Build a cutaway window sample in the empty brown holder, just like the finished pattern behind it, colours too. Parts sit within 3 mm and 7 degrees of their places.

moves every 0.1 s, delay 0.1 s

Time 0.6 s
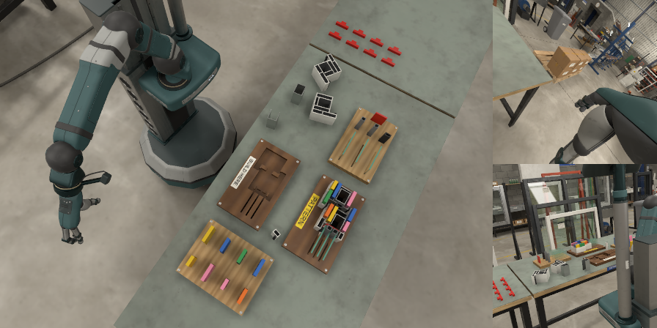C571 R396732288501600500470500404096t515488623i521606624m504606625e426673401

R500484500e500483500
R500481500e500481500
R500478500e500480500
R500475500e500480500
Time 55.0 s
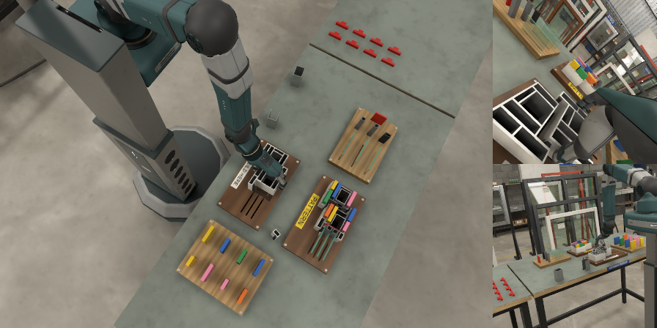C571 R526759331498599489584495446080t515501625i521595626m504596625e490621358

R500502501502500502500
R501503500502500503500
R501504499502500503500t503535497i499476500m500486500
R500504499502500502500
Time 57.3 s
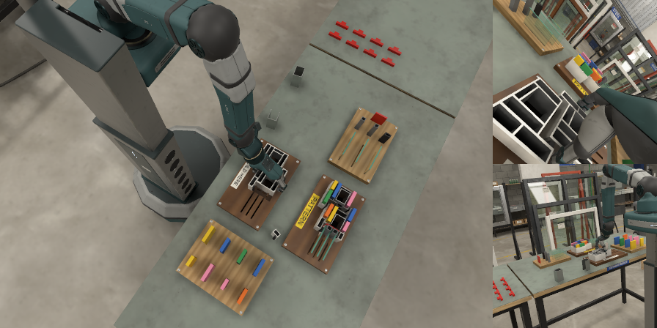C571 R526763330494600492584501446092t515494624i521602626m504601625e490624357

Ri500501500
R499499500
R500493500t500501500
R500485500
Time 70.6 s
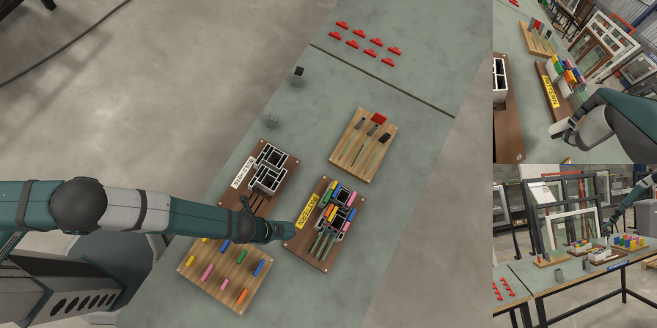C571 R532747282500600500600500500006t515530624i516559625m506544566e435641279

R482470482501505504500m500500497
R470487471502507506500
R465497466503509506500
R464500464503510506500
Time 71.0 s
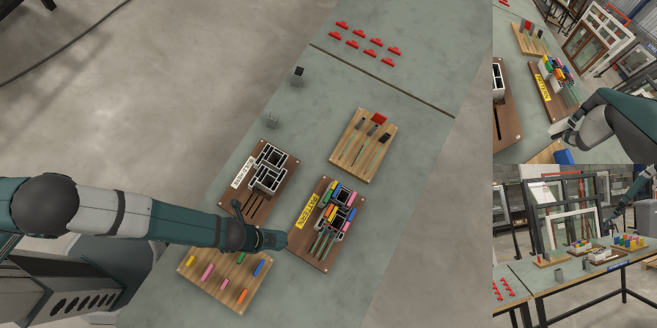C571 R520736272494600503599506490007t515530624i516559626m506544563e430622273

R464501464503510506500
R463501463503511507500
R463501463503511507500
R463502463503511506500
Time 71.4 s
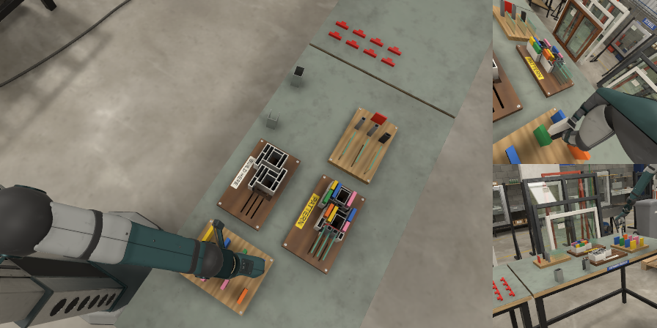C571 R504737257487599509595515474006t515530624i516559626m506544563e425614266

R463502463503512506500
R464501463503512506500
R464501462503513506500
R466501465503512505500
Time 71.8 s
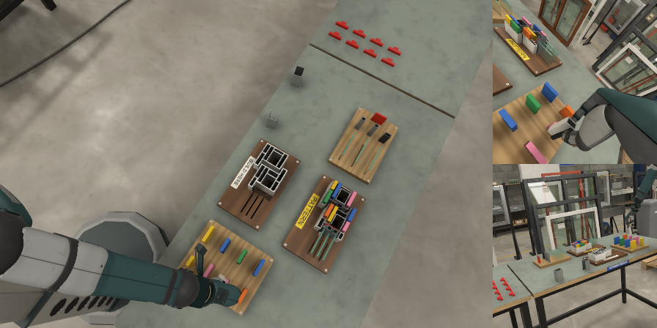C571 R490737243482597516589523460006t515530624i516559626m506544563e421610259

R478501478502507503500
hold
R499500498500500501500
R500500499
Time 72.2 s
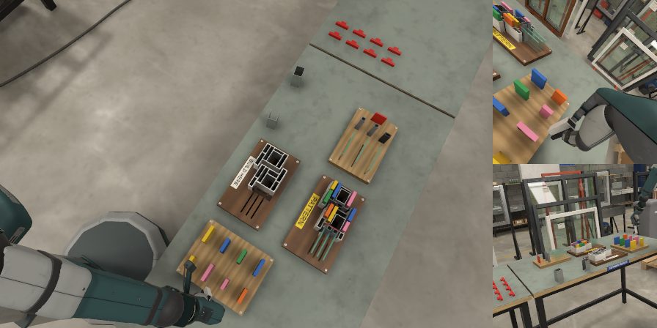C571 R482737236480596520584527452006t515530624i516559626m506544563e418608254

hold
B505500500
B513500500
B522500500
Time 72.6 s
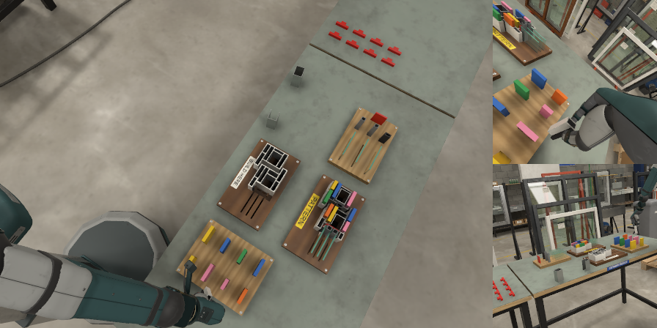C571 R482737237480596520584528453006t515530624i516559626m506544563e418608254

B531500499
B539500499
B546500499
B553500498
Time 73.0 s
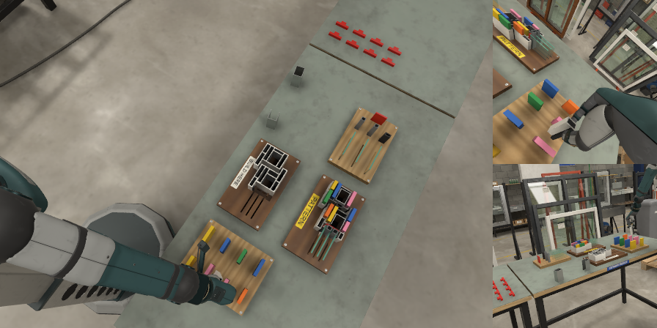C571 R490737249480596520584528453006t515530624i516559626m506544563e425608265

B559500498
B563500498
B566500499
B568500498
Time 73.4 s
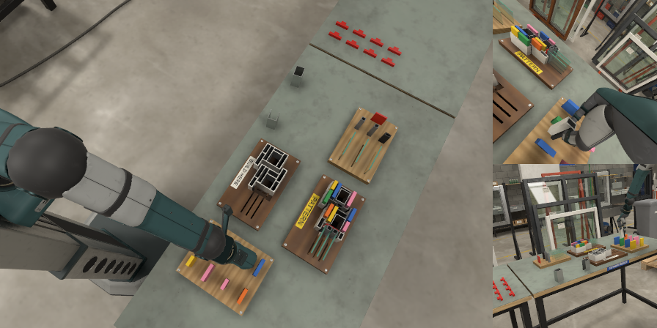C571 R504737271480596520583528452006t515530624i516559626m506544563e438608287

B569500498
B568500498
B566500499
B563500499
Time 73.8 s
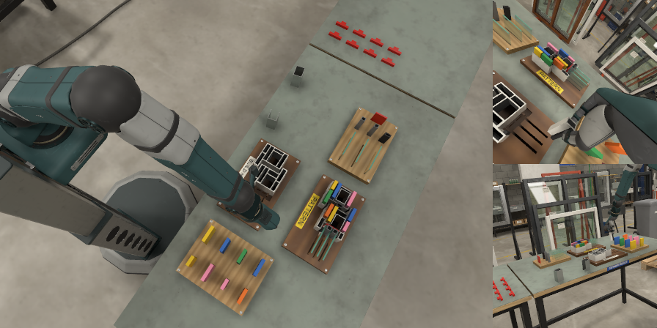C571 R519737297480596520583528452006t515530624i516559626m506544563e454608312

B558500498
B553500498
B546500499
B539500499
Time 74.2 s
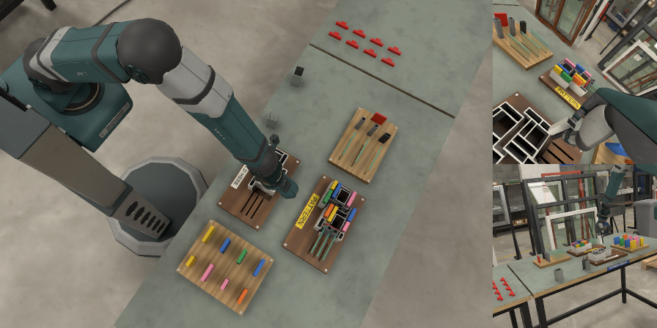C571 R534737319480596520583528451006t515530624i516559626m506544563e470608338

B531500499
B522500500
B513500500
hold
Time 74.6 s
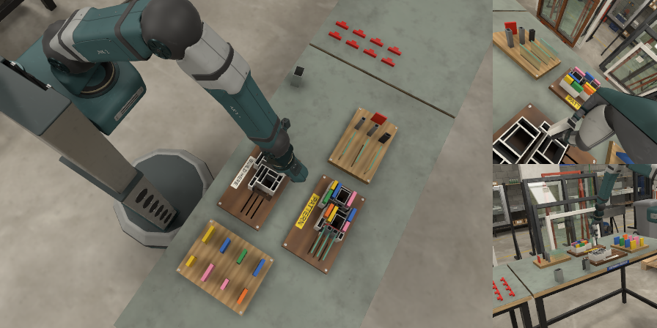C571 R539737328480596520583528451006t515530624i516559626m506544563e475608346

hold
hold
hold
hold
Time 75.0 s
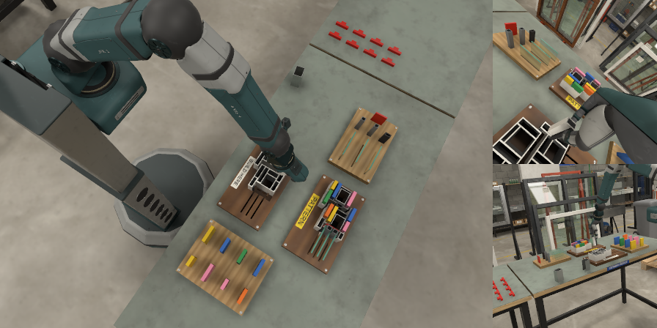C571 R539737327480596520583528451006t515530624i516559626m506544563e475608346

hold
hold
R491500483499500500500
R481500466497501500500
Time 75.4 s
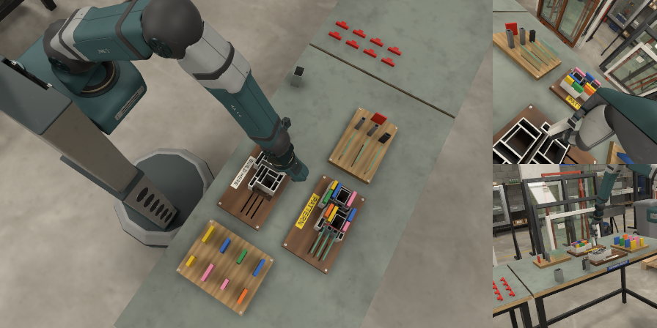C571 R538737327480596520583528451006t515530624i516559626m506544563e475608347

R477499459497501500500
R479499462497501501500
R487500477
R496500491
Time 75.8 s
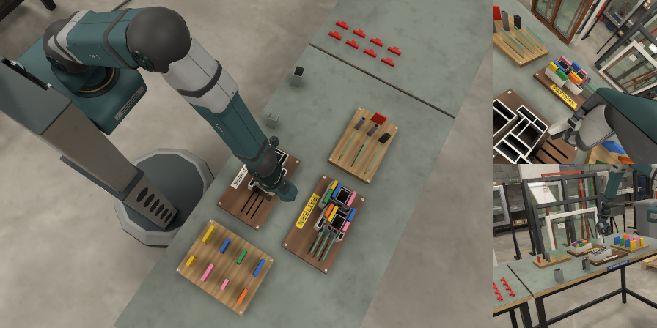C571 R529737311479596516582526449006t515530624i516559626m506544563e471607339

hold
R499500499
R499502499
R500510500499499500500
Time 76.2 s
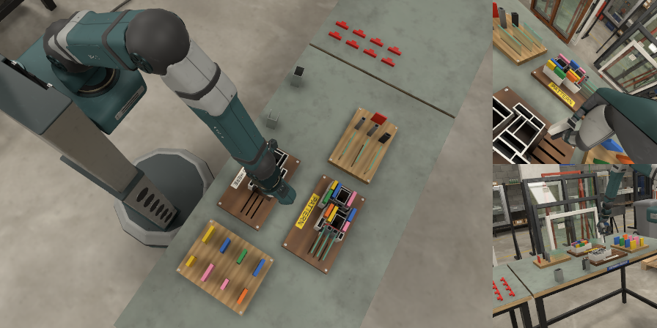C571 R529738310479596516582526449006t515530624i516559626m506544563e470607338

R501520501499497500500
R501526501
R500528500
R499526500
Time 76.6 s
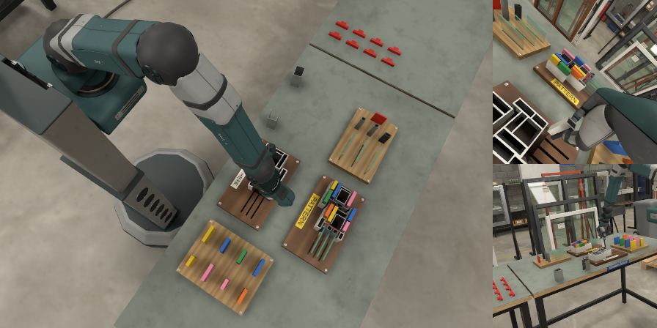C571 R529747310478597515583526451006t515530624i516559626m506544563e473612336

R500521501
R502515503
R503510506
R502506505
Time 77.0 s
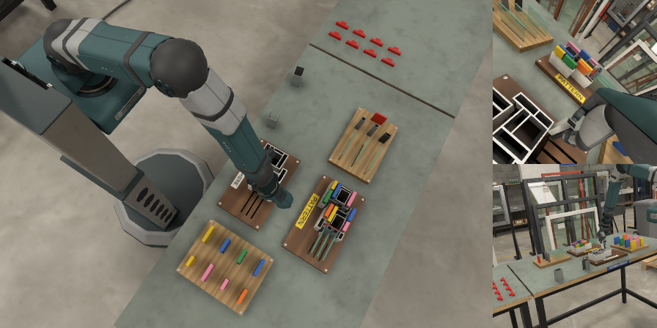C571 R530755311479597515583526451006t515530624i516559626m506544563e477620335

R501503502
hold
R500501500
R501501500
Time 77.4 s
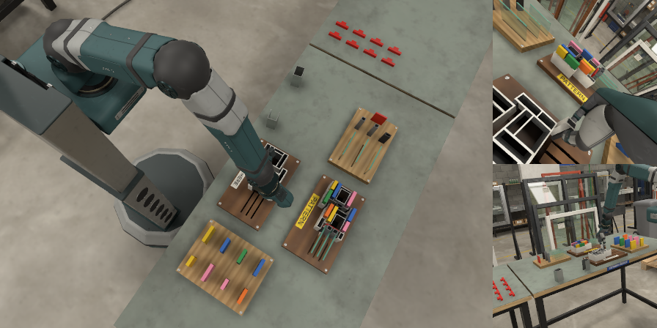C571 R530756312479597515583526451006t515530624i516559626m506544563e478621335

R503501499
R503500499500500499500
R501500500499500497500
R497501502497501493500
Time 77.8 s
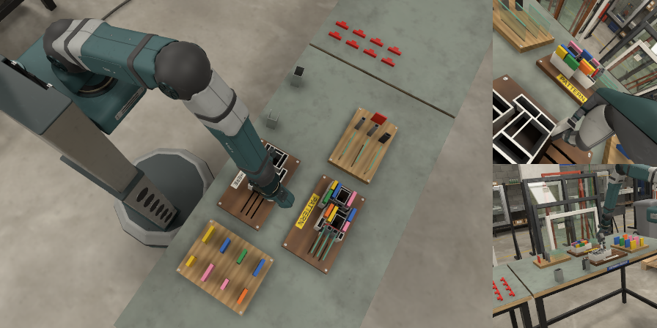C571 R531757311481597514584524450006t515530624i516559626m506544563e478622335

R494501504495501490500
R492501505494501488500
R492502505495501488500
R493503504496501490500
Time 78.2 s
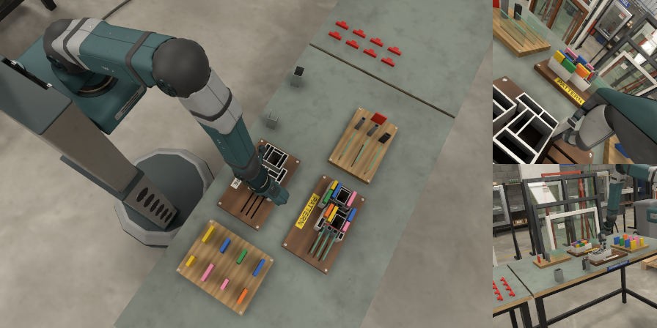C571 R529757313495600508585508448006t515530624i516559626m506544563e477620335

R494503503497501492500
R497502502
hold
hold
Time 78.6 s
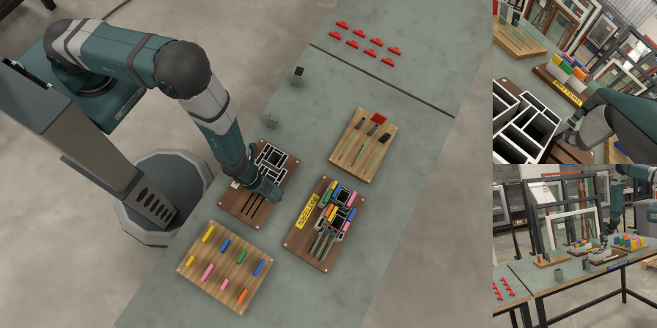C571 R527758314504600504585498447006t515530624i516559626m506544563e478621335

hold
R499502500
R499504500
hold
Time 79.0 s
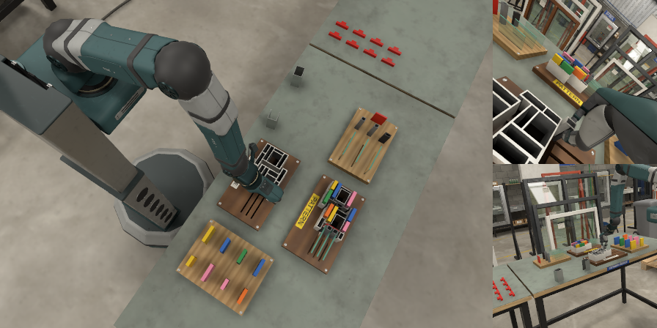C571 R527759314504600504585499447006t515530624i516559626m506544563e478622335

hold
hold
Rt501510498i502490497m500501500
Rt500503499i500497499m500501500
Rt500499500i500501500m500499500
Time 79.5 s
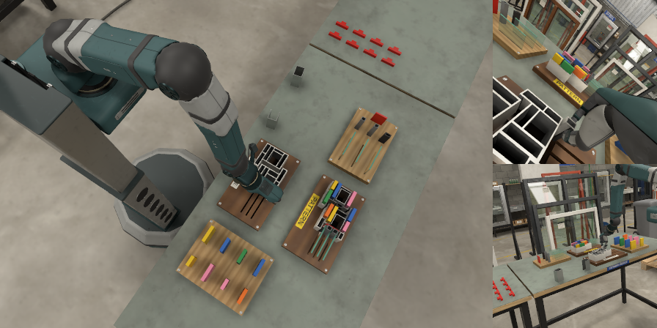C571 R527759314504600504585499447007t515530624i516559626m506544563e478622335

Rt500497500i499503500m500499500
Rt500495500i499505500
Rt500496500
Rt500499500i500505500m500500502
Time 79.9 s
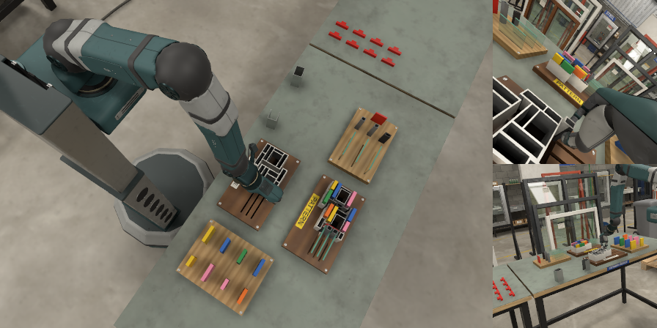C571 R527759314504600504585499447013t515526624i515564626m506544563e478622335

Rt500502500m500499507
R499499500t500502500m500500505
R499493500t500501500m500500503
R500486500m500500502
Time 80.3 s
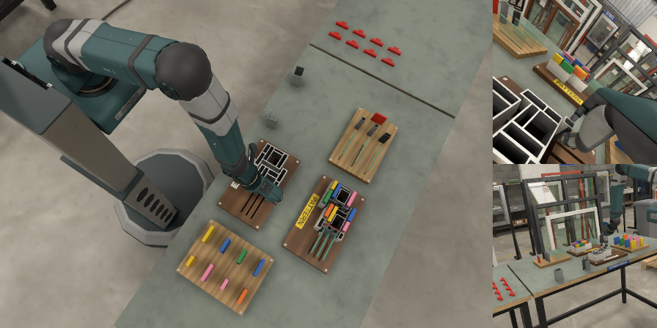C571 R527759314504600504585499447014t515527624i515568626m507543568e478622335

R500479500m500500502
R501474499m500500502
R507470495500500500500m500500502
R515471488499500500500m500500502
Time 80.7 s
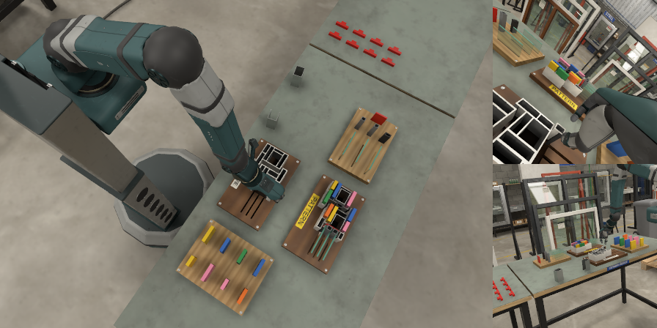C571 R528749313504600504585498447014t515527624i515568626m507543570e475615337

R524482479499500501500m500500502
R533494471499500502500m500500502
R536501468m500500502
R536502468499500501500
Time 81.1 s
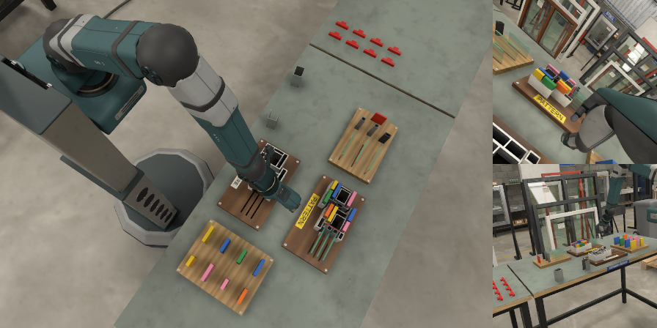C571 R541743301502600502585500447014t515527624i515568626m507543573e474615335

R536501469499500501500m500501501
R536501468498499501500
R536501468
R533501470499500500500
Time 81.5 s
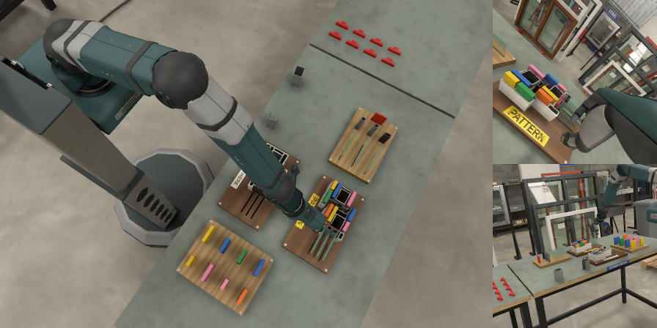C571 R555743289500600501585501448014t515527624i515568626m507544574e477624332

R519501482499500500500
R506500494
hold
hold
